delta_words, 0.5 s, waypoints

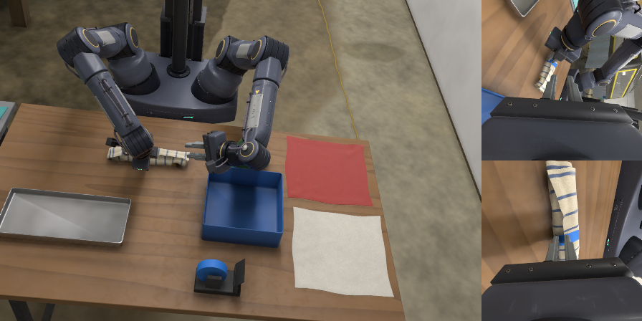R -155 1208 1113, 2 85 53, 2 -53 84, 10. L -13 1067 1025, -75 48 45, -25 -84 48, 20. Base. Camera 1248, 9 73 68, 99 -12 0

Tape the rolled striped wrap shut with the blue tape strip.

R down 2 away 2 tipaway 0 close 10 L right 0 tipaway 0 B500500500
